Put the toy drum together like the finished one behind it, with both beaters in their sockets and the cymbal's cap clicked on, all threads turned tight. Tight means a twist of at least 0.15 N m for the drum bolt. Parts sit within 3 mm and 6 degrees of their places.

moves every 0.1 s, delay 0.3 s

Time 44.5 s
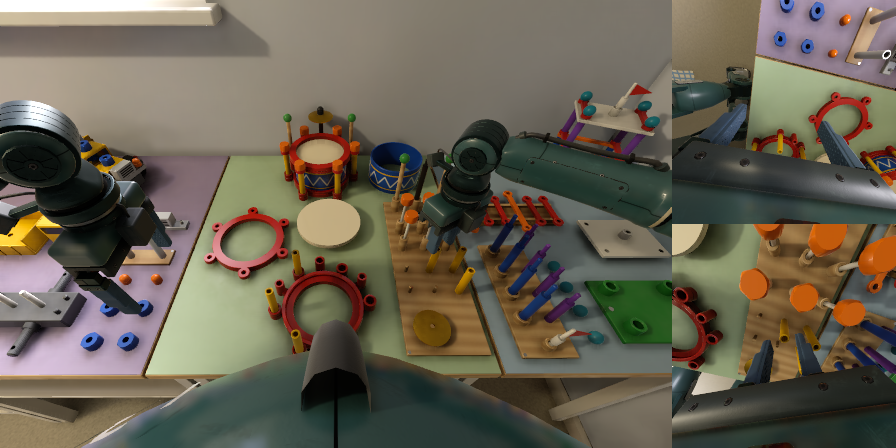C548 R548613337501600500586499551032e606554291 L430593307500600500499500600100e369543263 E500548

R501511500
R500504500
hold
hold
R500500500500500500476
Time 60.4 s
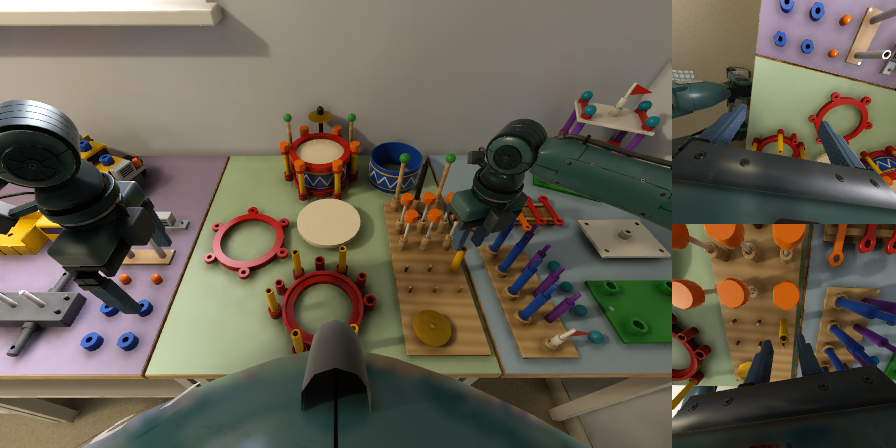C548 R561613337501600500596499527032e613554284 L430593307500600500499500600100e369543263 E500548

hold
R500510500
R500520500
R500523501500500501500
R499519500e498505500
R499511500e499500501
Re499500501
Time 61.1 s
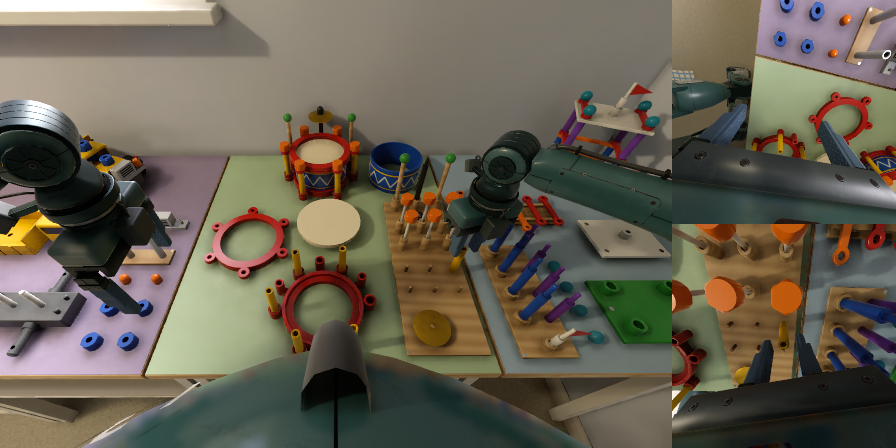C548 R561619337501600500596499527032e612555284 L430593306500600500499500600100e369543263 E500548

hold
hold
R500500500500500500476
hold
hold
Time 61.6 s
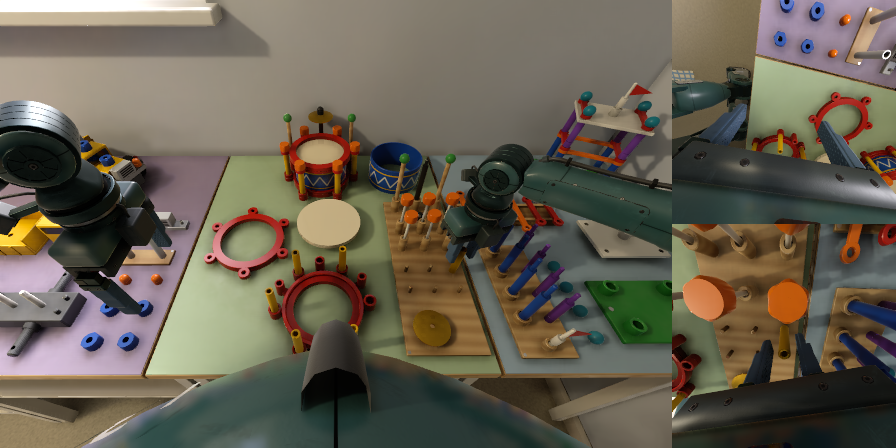C548 R561623337500600500596500527032e612557284 L430593307500600500499500600100e369543263 E500548

hold
hold
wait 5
R500498500
R500492500
R500484500
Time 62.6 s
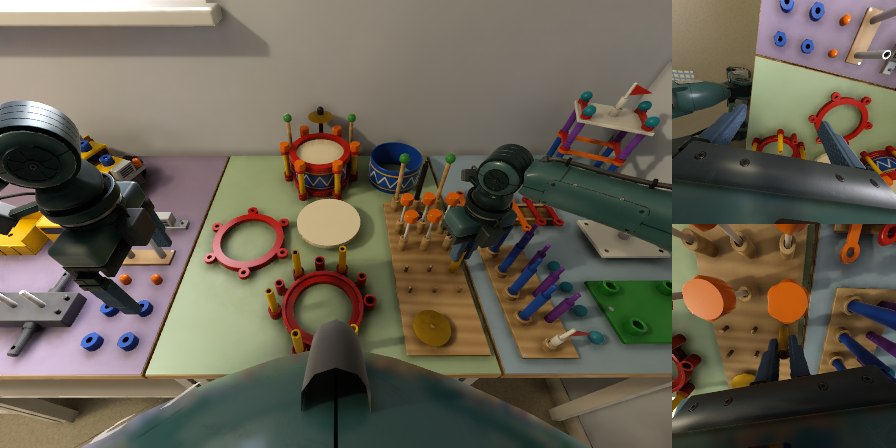C548 R561623337500600500596500527014e612557284 L430593306500600500499500600100e369543263 E500548

R500480500
R498480499
R484484493
R468488487
R459494483
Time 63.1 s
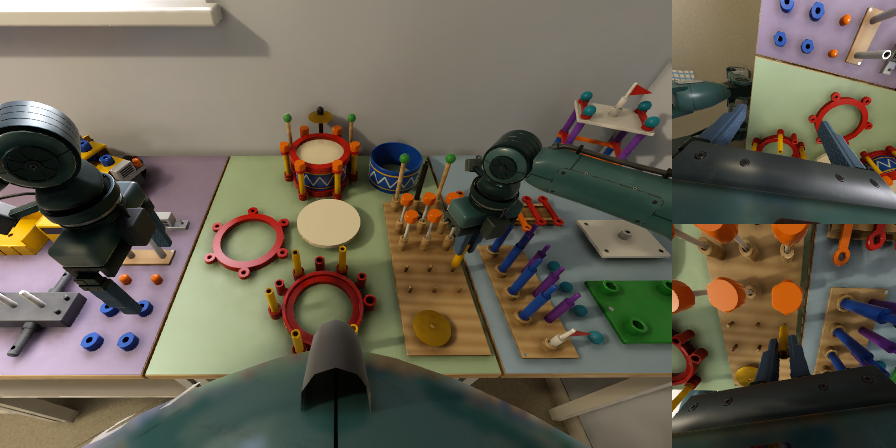C548 R561616337500600500596500527014e612555284 L430593307500600500499500600100e369543263 E500548

R456498481
R455501480e479505518
R455501481e476504519
R454500481
R456501482
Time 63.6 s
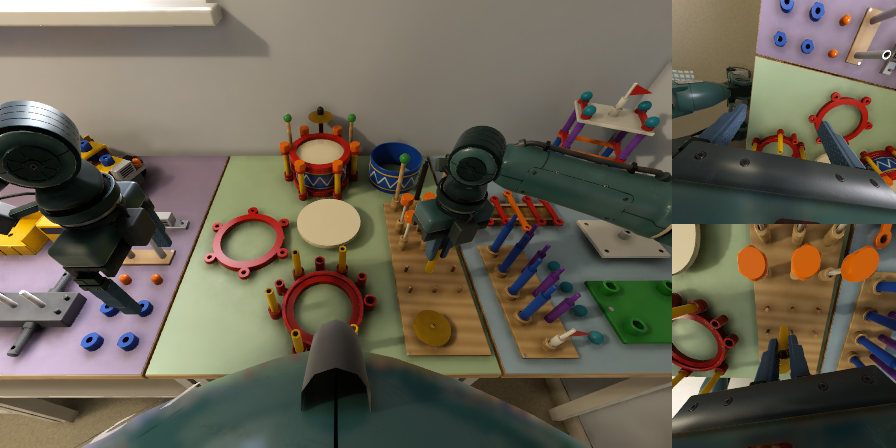C548 R542612329500600500596499527014e607556290 L430593306500600500499500600100e369543263 E500548

R458506482
R464510485
R479511491
R494508497
R500504500
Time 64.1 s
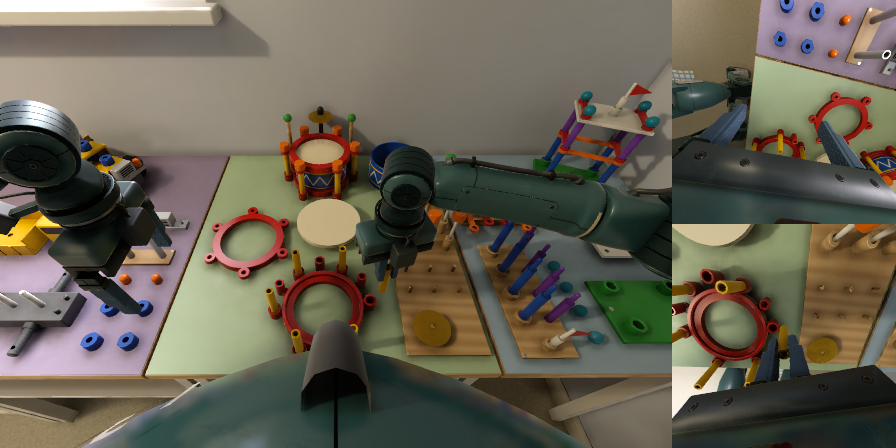C548 R518614319500600500596500527014e592560299 L430593307500600500499500600100e369543263 E500548

hold
hold
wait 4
R500503500
R500506501
R500508500
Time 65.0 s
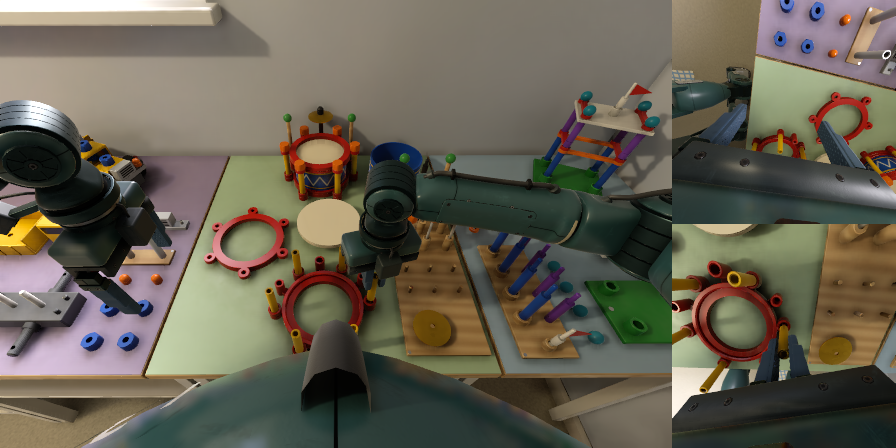C548 R515617318500600500596500527014e588562301 L430593307500600500499500600100e369543263 E500548

R500508500
R500509500
R500509500
R500506500
hold
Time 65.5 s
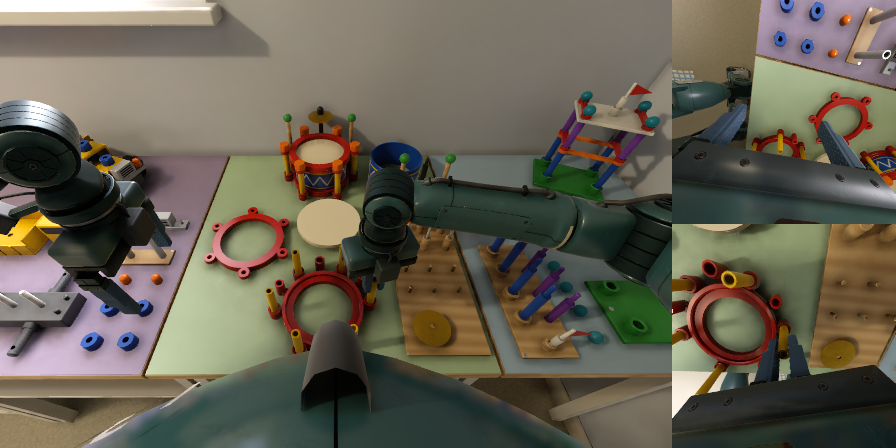C548 R515620318500600500596500526014e588564300 L430593307500600500499500600100e369543263 E500548

hold
R500501500500500500516
hold
hold
hold
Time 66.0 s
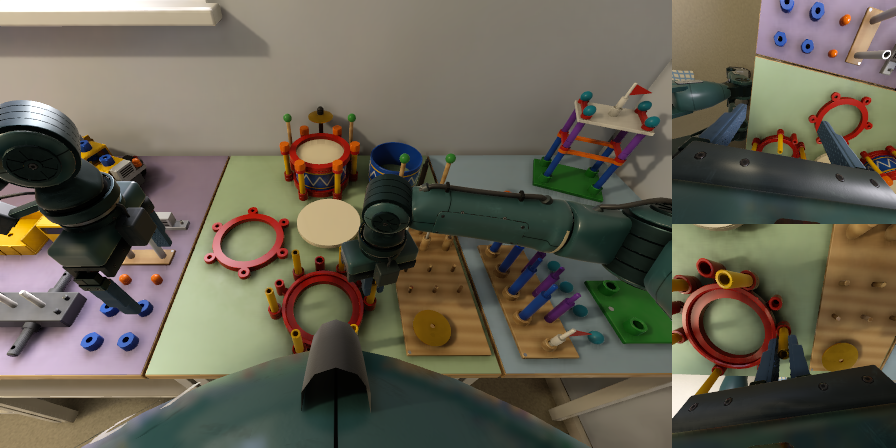C548 R515622318500600500596500527014e587565300 L430593307500600500499500600100e369543263 E500548

hold
hold
R500497500
R500483500
R500467501
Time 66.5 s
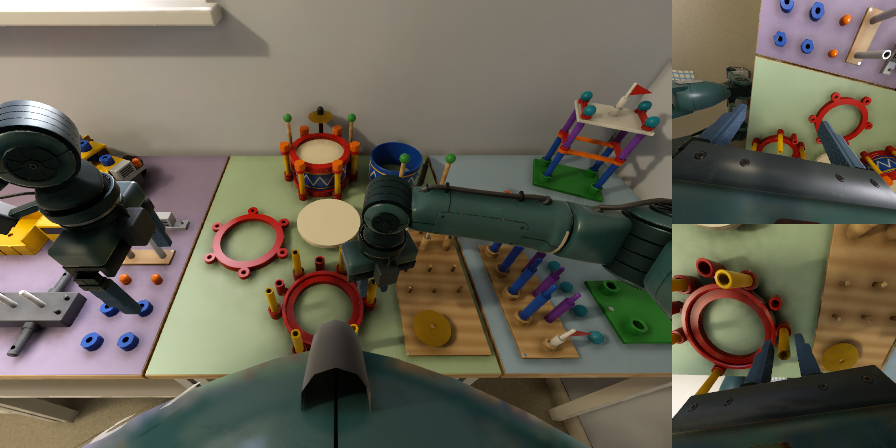C548 R515622318500600500596500527030e587565300 L430593307500600500499500600100e369543263 E500548

R500457506501500500500e500477508
R501456515503500500500
R503464530505501501500
R504478542507501502500
R504489549509501502500
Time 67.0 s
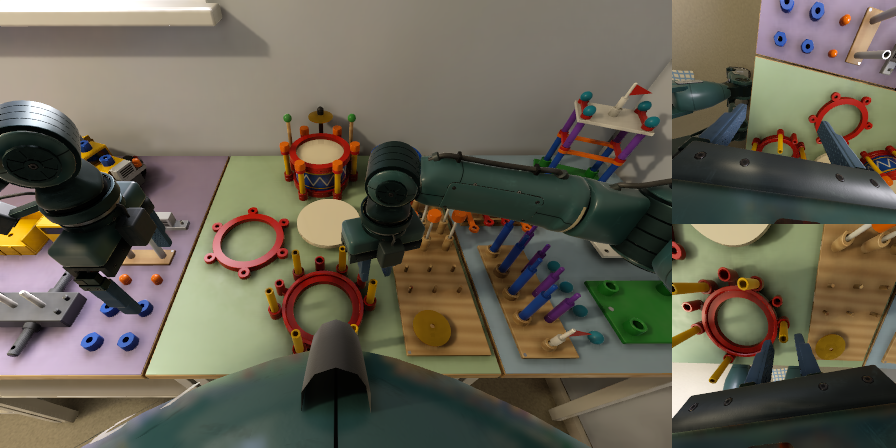C548 R515608320500600502596500526030e588560302 L430593307500600500499500600100e369543263 E500548

R505496553510502502500
R505499554510502502500
R505500554510502502500e494494504
R505500553510502502500
R505499554511501502500
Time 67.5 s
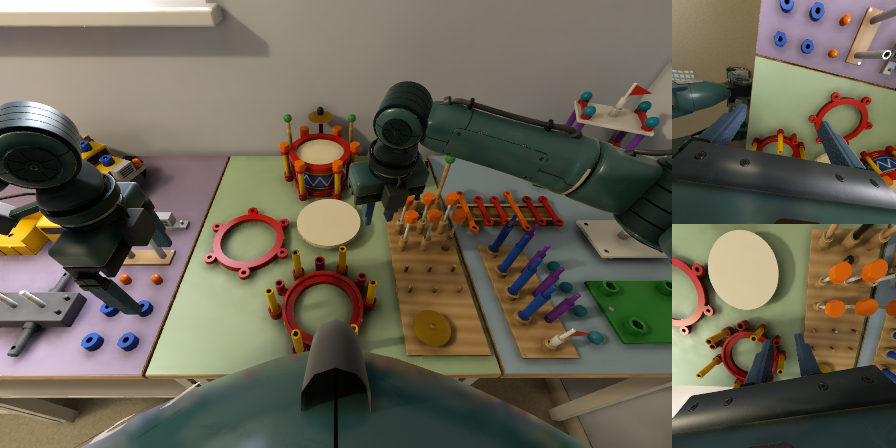C548 R517599345497599516597499524030e587553304 L430593307500600500499500600100e369543263 E500548

R505500554511501502500
R505499554510502503500
R505499554510502503500
R505500553511502502500
R505505548510501502500
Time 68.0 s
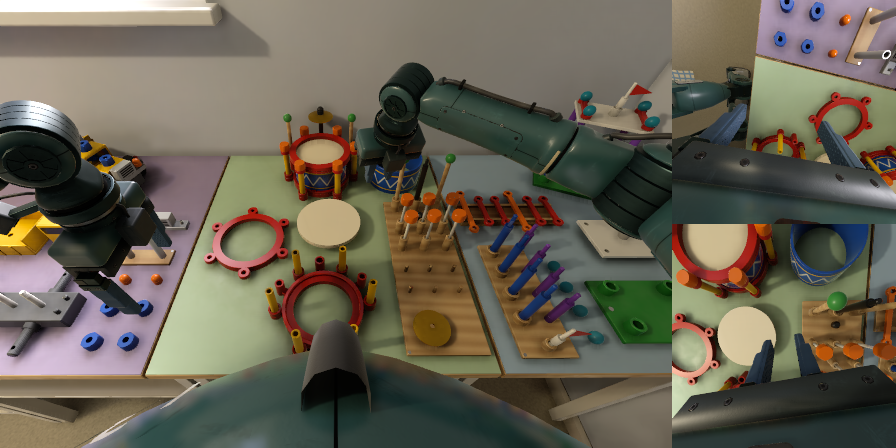C548 R520599374494594534598499521030e581551307 L430593306500600500499500600100e369543263 E500548

R504509540508501501500
R502508524505501501500
R500504508
hold
R500501500501500500500
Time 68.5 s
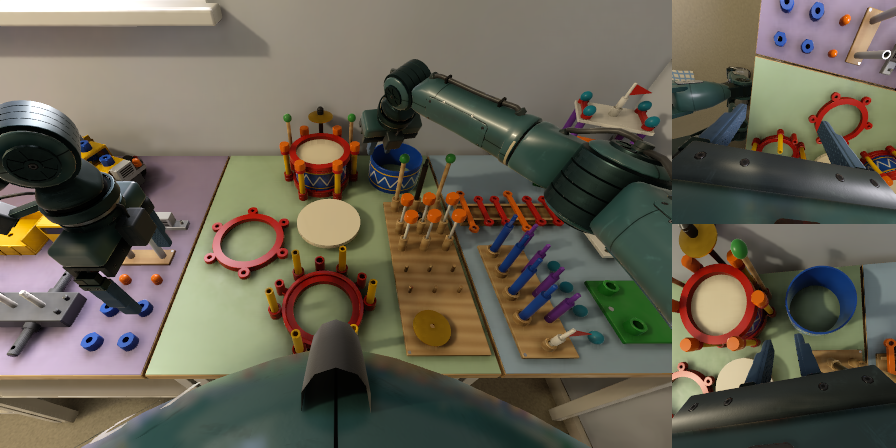C548 R522600398492587548598500518030e569552309 L430593306500600500499500600100e369543263 E500548

hold
hold
hold
B509500500
B524501500
B537501500
